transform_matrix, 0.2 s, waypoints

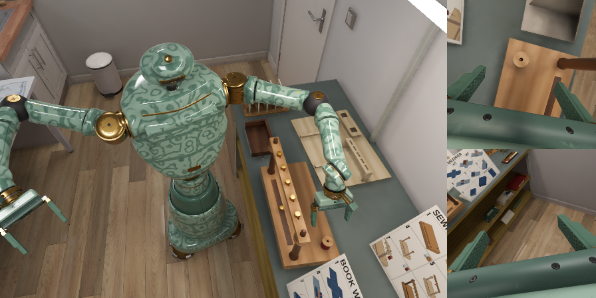R 363 -495 393, 77 36 -53, 42 -91 0, 110. L 607 345 195, 33 -9 -94, -26 -97 0, 110. Base. Camera 881 -133 1173, -58 22 -79, 40 91 -4
right matrix: 0.484 0.421 0.767 0.363 0.221 -0.907 0.358 -0.495 0.846 -0.004 -0.533 0.393; gripper: 0.110
left matrix: 0.908 -0.259 0.328 0.607 -0.243 -0.966 -0.090 0.345 0.341 0.002 -0.940 0.195; gripper: 0.110
base: 0.000 0.000 0.000

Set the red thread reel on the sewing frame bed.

done
